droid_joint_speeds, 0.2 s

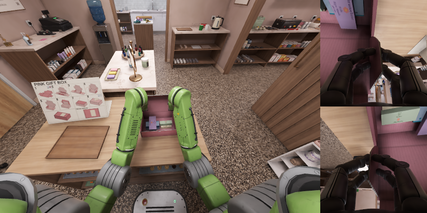R joints -17 -6 60 83 115 134 52, 577 -110 160, 55 -9 -83, 7 100 -6, 0, tips 18 -11 145, 18 4 143, -18 11 145, -18 -5 143. L joints -17 -17 80 68 121 124 62, 576 118 160, 55 11 -83, -12 99 5, 0, tips 19 11 145, 18 -3 142, -18 -12 146, -18 3 142. Torso joints 616. Base. Camera 113 -1 663, 69 -1 -73, -2 -100 0

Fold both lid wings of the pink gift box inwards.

[-0.16, 0.07, -0.02, -0.10, -0.33, 0.09, 0.33, 1.00, -0.004, 0.006, -0.006, 0.000, -0.008, 0.000, 0.000, -0.015, -0.011, 0.000, 0.007, -0.004, -0.13, 0.10, -0.01, -0.12, -0.31, 0.11, 0.25, 1.00, 0.000, 0.000, 0.000, 0.000, 0.000, 0.000, 0.000, 0.000, 0.000, 0.000, -0.008, -0.004, 0.000, 0.000, 0.000, 0.00]
